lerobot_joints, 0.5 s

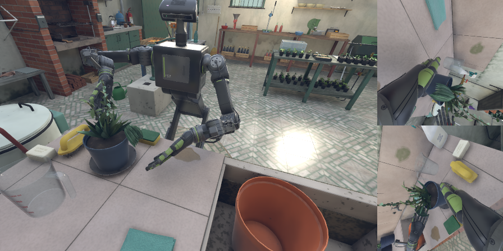R joints 85 66 -79 127 -117 42 -25, 494 -110 196, 33 93 -13, 68 -34 -66, 30, tips 55 104 75, 27 144 97, 4 154 102, -18 145 97, -40 123 85. L joints 34 26 -11 89 85 -58 97, 605 132 147, 22 -92 32, -66 10 74, 30, tips 56 -104 74, 27 -143 97, 5 -153 102, -18 -145 98, -39 -120 88. Torso joints 365. Camera 1006 385 526, -78 -25 -57, -33 94 4
{"right_j1.pos": 85.2, "right_j2.pos": 65.6, "right_j3.pos": -79.4, "right_j4.pos": 126.8, "right_j5.pos": -117.4, "right_j6.pos": 42.0, "right_j7.pos": -24.9, "right_grip.pos": 31, "right_thumb_x.pos": 55.2, "right_thumb_y.pos": 103.6, "right_thumb_z.pos": 74.6, "right_index_x.pos": 26.9, "right_index_y.pos": 143.6, "right_index_z.pos": 96.9, "right_middle_x.pos": 4.3, "right_middle_y.pos": 153.6, "right_middle_z.pos": 101.9, "right_ring_x.pos": -17.6, "right_ring_y.pos": 145.0, "right_ring_z.pos": 97.0, "right_little_x.pos": -39.8, "right_little_y.pos": 122.5, "right_little_z.pos": 84.8, "left_j1.pos": 34.2, "left_j2.pos": 25.9, "left_j3.pos": -10.6, "left_j4.pos": 89.2, "left_j5.pos": 84.6, "left_j6.pos": -57.9, "left_j7.pos": 96.9, "left_grip.pos": 31, "left_thumb_x.pos": 55.7, "left_thumb_y.pos": -103.5, "left_thumb_z.pos": 74.4, "left_index_x.pos": 27.0, "left_index_y.pos": -143.2, "left_index_z.pos": 97.1, "left_middle_x.pos": 4.8, "left_middle_y.pos": -153.3, "left_middle_z.pos": 101.9, "left_ring_x.pos": -18.3, "left_ring_y.pos": -145.2, "left_ring_z.pos": 97.6, "left_little_x.pos": -39.4, "left_little_y.pos": -120.4, "left_little_z.pos": 88.4, "t1.pos": 364.6}

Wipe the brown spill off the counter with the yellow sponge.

{"right_j1.pos": 87.7, "right_j2.pos": 70.8, "right_j3.pos": -77.9, "right_j4.pos": 126.4, "right_j5.pos": -107.0, "right_j6.pos": 42.1, "right_j7.pos": -33.9, "right_grip.pos": 31, "right_thumb_x.pos": 55.3, "right_thumb_y.pos": 104.4, "right_thumb_z.pos": 73.9, "right_index_x.pos": 26.8, "right_index_y.pos": 143.6, "right_index_z.pos": 96.9, "right_middle_x.pos": 4.4, "right_middle_y.pos": 152.9, "right_middle_z.pos": 102.0, "right_ring_x.pos": -17.6, "right_ring_y.pos": 145.0, "right_ring_z.pos": 97.1, "right_little_x.pos": -39.8, "right_little_y.pos": 123.0, "right_little_z.pos": 85.5, "left_j1.pos": 35.9, "left_j2.pos": 31.9, "left_j3.pos": -15.4, "left_j4.pos": 96.6, "left_j5.pos": 79.0, "left_j6.pos": -63.5, "left_j7.pos": 92.7, "left_grip.pos": 31, "left_thumb_x.pos": 55.7, "left_thumb_y.pos": -103.5, "left_thumb_z.pos": 74.4, "left_index_x.pos": 27.0, "left_index_y.pos": -143.2, "left_index_z.pos": 97.1, "left_middle_x.pos": 4.9, "left_middle_y.pos": -153.2, "left_middle_z.pos": 101.9, "left_ring_x.pos": -17.7, "left_ring_y.pos": -147.0, "left_ring_z.pos": 95.8, "left_little_x.pos": -39.9, "left_little_y.pos": -122.7, "left_little_z.pos": 85.2, "t1.pos": 364.5}
